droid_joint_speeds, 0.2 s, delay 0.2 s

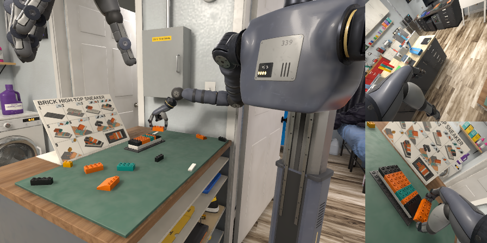R joints -50 24 66 104 52 -56 -2, 138 -679 91, -2 -5 -100, 72 -69 2, 60, tips 15 9 124, 24 84 125, 6 84 125, -10 42 58, -22 41 52. L joints 88 21 -65 91 54 -98 60, 606 54 398, 0 0 -100, -100 0 0, 96, tips 15 12 123, 21 -106 124, 4 -106 125, -13 -107 122, -28 -104 102. Torso joints 828. Base. Camera 651 352 371, -54 -82 -21, -84 54 2

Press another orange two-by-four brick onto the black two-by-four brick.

[0.13, 0.53, -0.26, -0.42, 1.00, -0.24, -1.49, 0.53, 0.000, 0.000, 0.000, 0.000, 0.000, 0.000, 0.000, 0.000, 0.000, 0.000, -0.002, 0.008, 0.000, 0.000, 0.000, 0.00, 0.00, 0.00, 0.01, 0.00, 0.00, 0.01, 0.00, 0.000, 0.000, 0.000, 0.000, 0.000, 0.000, 0.000, 0.000, 0.000, 0.000, 0.000, 0.000, 0.000, 0.000, 0.000, 0.002, 0.000, 0.000, 0.00]
